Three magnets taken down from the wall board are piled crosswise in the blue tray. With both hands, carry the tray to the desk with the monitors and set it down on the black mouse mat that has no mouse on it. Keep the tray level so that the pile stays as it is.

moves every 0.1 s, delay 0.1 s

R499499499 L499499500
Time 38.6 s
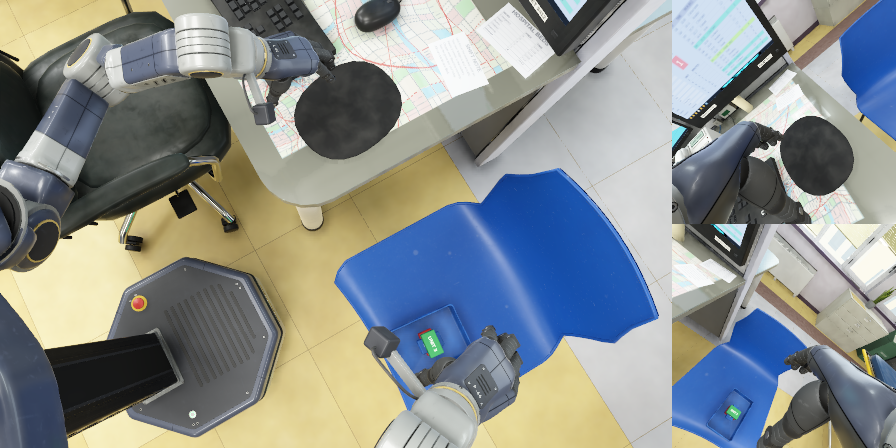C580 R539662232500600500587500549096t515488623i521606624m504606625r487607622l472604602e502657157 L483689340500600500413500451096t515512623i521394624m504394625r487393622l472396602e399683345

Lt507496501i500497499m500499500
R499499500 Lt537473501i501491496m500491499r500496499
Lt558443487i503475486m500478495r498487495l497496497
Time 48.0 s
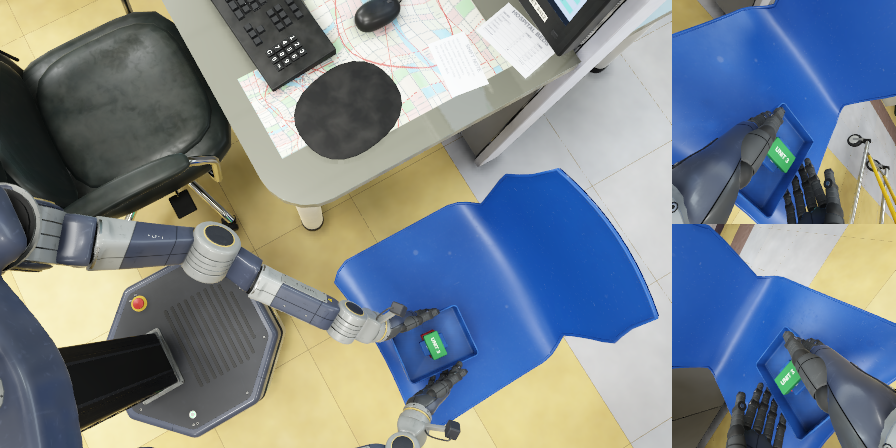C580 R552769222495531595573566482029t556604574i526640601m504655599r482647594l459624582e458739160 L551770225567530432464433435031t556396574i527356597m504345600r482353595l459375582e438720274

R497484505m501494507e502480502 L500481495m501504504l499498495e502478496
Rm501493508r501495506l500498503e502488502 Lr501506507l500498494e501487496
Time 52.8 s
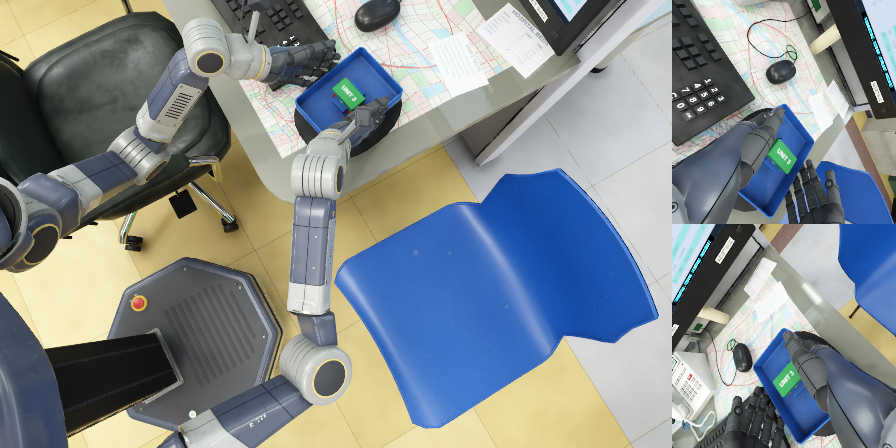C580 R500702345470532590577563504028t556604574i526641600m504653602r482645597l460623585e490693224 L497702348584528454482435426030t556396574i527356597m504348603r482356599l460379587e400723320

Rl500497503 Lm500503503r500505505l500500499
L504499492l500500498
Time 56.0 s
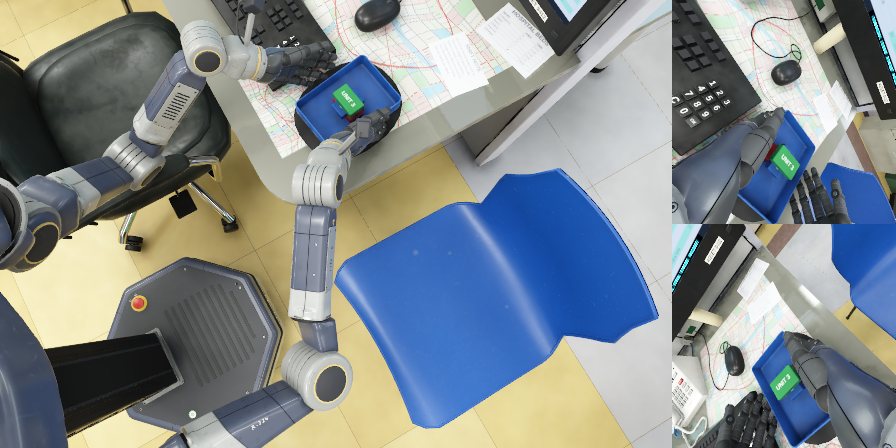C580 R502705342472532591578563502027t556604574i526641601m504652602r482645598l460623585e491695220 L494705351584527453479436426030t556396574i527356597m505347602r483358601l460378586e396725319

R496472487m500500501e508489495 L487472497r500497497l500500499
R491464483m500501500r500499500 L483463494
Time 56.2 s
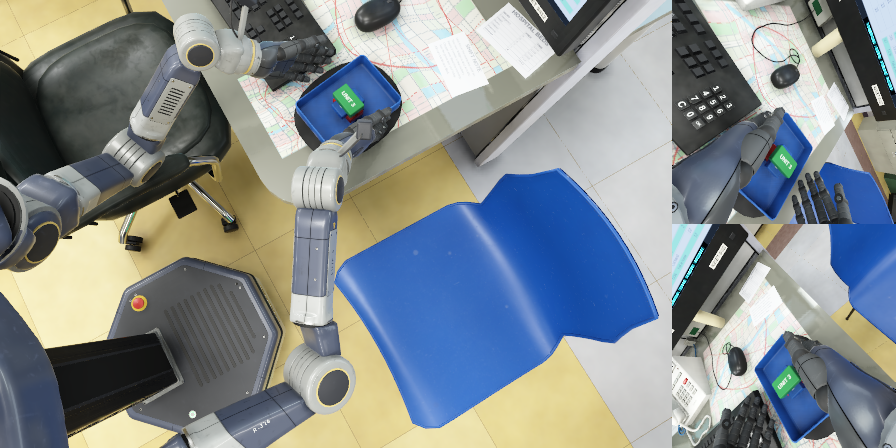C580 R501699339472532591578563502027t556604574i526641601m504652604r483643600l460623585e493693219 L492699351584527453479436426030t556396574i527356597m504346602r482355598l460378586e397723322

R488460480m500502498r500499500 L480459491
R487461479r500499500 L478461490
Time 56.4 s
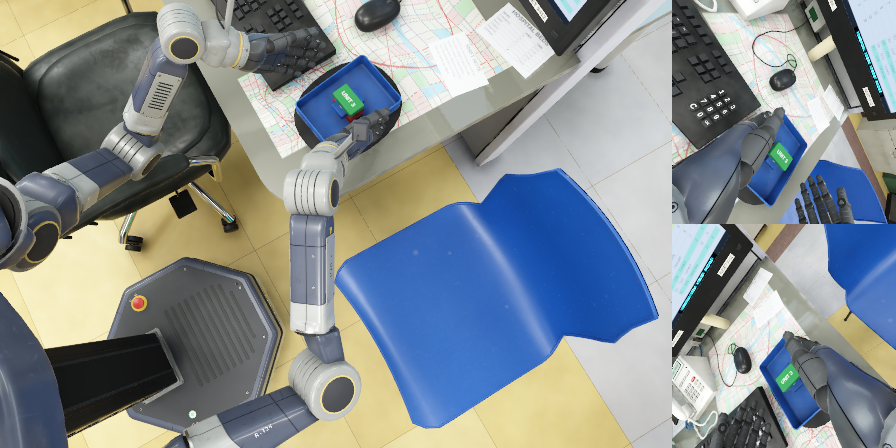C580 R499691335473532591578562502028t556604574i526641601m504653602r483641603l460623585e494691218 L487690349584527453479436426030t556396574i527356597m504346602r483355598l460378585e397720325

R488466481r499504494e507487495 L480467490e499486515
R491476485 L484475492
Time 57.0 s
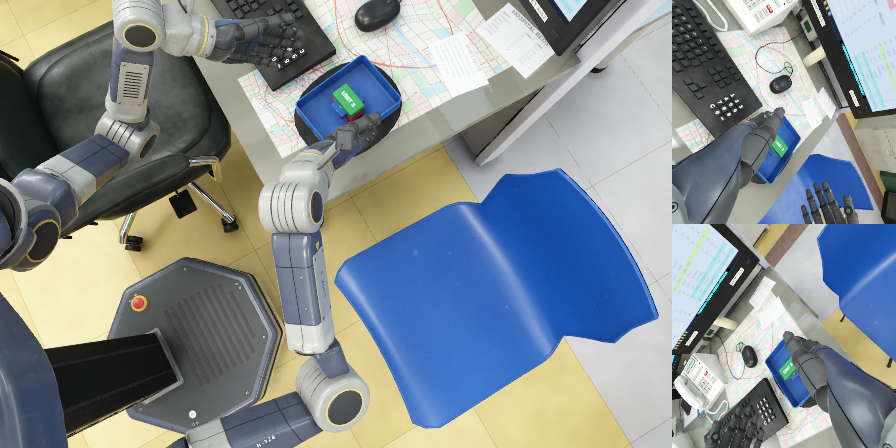C580 R495679328472532591578563502028t556604574i526641601m504654602r483642601l460623585e497686216 L480679346584527453479436426030t556396574i527356597m504346602r483355598l460377585e397715330

L500499499
hold
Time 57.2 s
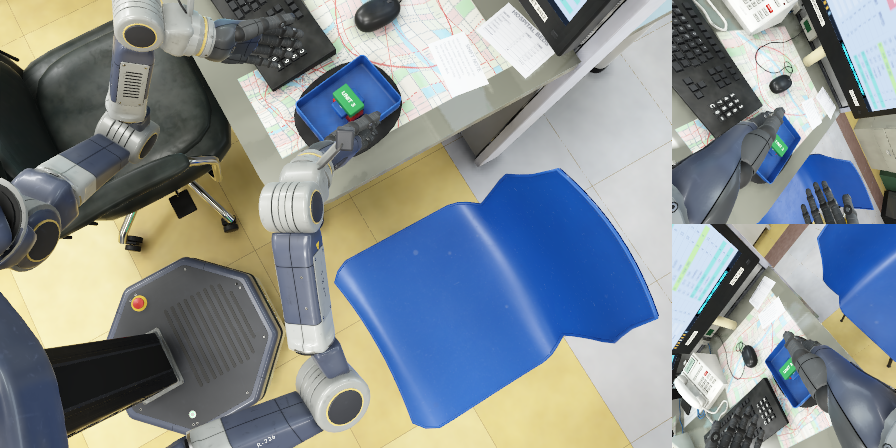C580 R494679328472532591578563502028t556604574i526641601m504654602r483642601l460623585e497686216 L480679346584527453479436426030t556396574i527356597m504346602r483355598l460377586e397715330

hold
R500500498 L500499498
L500499497l500500499
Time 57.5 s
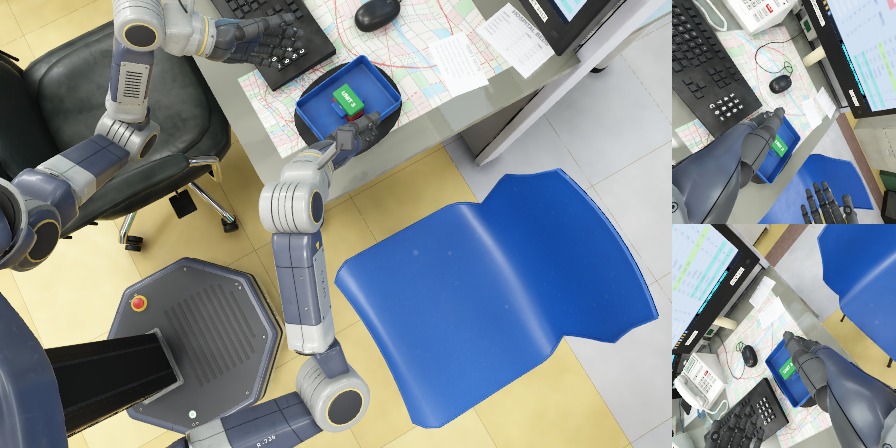C580 R495679328472532591578563502028t556604574i526641601m504654602r483642601l460623585e497687216 L480679346584527453479436426030t556396574i527356597m504346602r483355598l460378586e397715330

R500499498
hold
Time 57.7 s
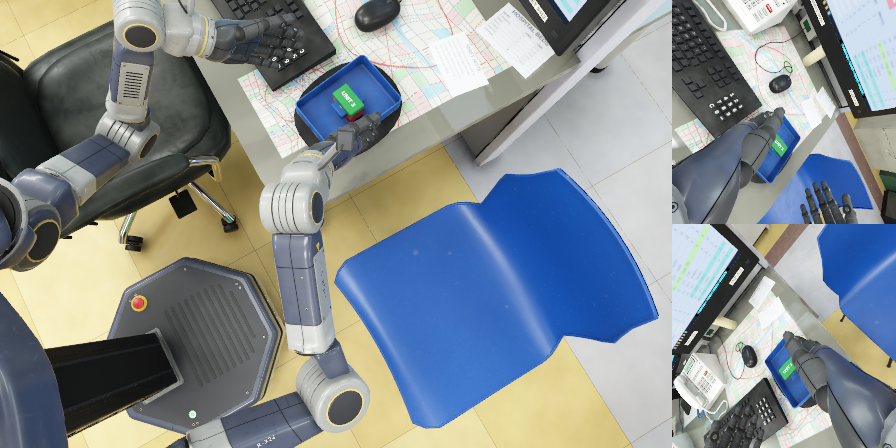C580 R495679328472532591578563502028t556604574i526641601m504654602r483642601l460623585e497687216 L480679346584527453479436426030t556396574i527356597m504346602r483355598l460378585e397715330

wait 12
Rr500499500
Rr500503496
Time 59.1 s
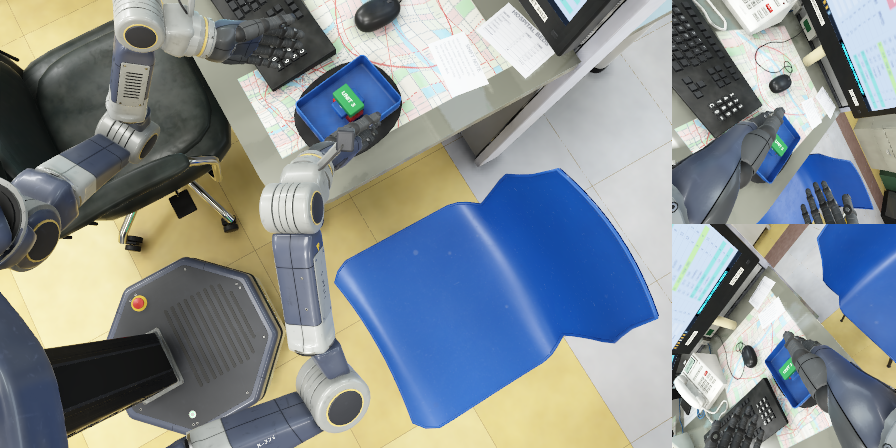C580 R495679328472532591578563502028t556604574i526641600m504654602r483642601l460623585e497687216 L480679346584527453479436426030t556396574i527356597m504346602r483355598l460378585e397715330

hold
hold
hold
hold
hold
hold
hold
hold
hold
hold
hold
hold
hold
hold
hold
hold
hold
hold
hold
hold
hold
Rr500499500
Rr499503496
hold
hold
hold
Rr500503496
hold
hold
hold
hold
hold
hold
hold
hold
hold
hold
Ri500500499
hold
hold
Ri500504495
hold
hold
hold
Ri501503496
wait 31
Rr500499500
Rr500503496
hold
hold
hold
hold
hold
hold
hold
hold
hold
hold
hold
hold
hold
hold
hold
hold
hold
hold
hold
Rr500499500
Rr499503496
hold
hold
hold
Rr500503496
hold
hold
hold
hold
hold
hold
hold
hold
hold
hold
hold
hold
hold
hold
Ri500500499
hold
hold
Ri500504495
done
